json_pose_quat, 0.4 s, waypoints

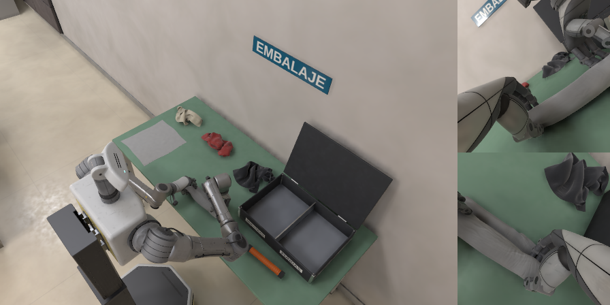R 525 -46 36, -60 -1 -80, 80 2 -60, 40, tips 14 23 134, 25 79 135, 7 79 135, -12 77 132. L 514 145 29, 42 1 -91, -91 -2 -42, 33, tips 14 -24 135, 25 -72 136, 6 -74 137, -11 -64 132. Base. Camera -128 -791 1603, 47 47 -75, 73 -69 2
{"right": {"position": [0.525, -0.046, 0.036], "rotation": [0.223, -0.661, -0.680, 0.228], "gripper": 0.040, "thumb": [0.014, 0.023, 0.134], "index": [0.025, 0.079, 0.135], "middle": [0.007, 0.079, 0.135], "ring": [-0.012, 0.077, 0.132]}, "left": {"position": [0.514, 0.145, 0.029], "rotation": [0.156, -0.699, 0.682, -0.151], "gripper": 0.033, "thumb": [0.014, -0.024, 0.135], "index": [0.025, -0.072, 0.136], "middle": [0.006, -0.074, 0.137], "ring": [-0.011, -0.064, 0.132]}, "base": [0.000, 0.000, 0.000]}

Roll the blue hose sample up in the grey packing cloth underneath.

{"right": {"position": [0.524, -0.046, 0.038], "rotation": [0.206, -0.666, -0.685, 0.211], "gripper": 0.049, "thumb": [0.013, 0.016, 0.134], "index": [0.025, 0.085, 0.135], "middle": [0.007, 0.085, 0.135], "ring": [-0.012, 0.086, 0.131]}, "left": {"position": [0.518, 0.145, 0.031], "rotation": [0.105, -0.708, 0.691, -0.104], "gripper": 0.018, "thumb": [0.017, -0.051, 0.127], "index": [0.023, -0.056, 0.131], "middle": [0.006, -0.063, 0.133], "ring": [-0.011, -0.064, 0.131]}}
